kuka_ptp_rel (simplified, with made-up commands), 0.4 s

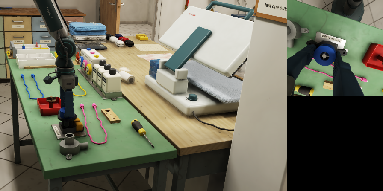R joints 14 29 127 0 24 -10, 443 -104 84, 0 0 -100, 7 100 0, 55. Torso joints 246. Base. Camera 75 -1369 640, 46 82 -35, 88 -46 8

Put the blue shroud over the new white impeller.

PTP_REL {A1 0.07, A2 0.05, A3 -0.08, A4 -0.06, A5 0.13, A6 -0.03}
GRIP(68.9)
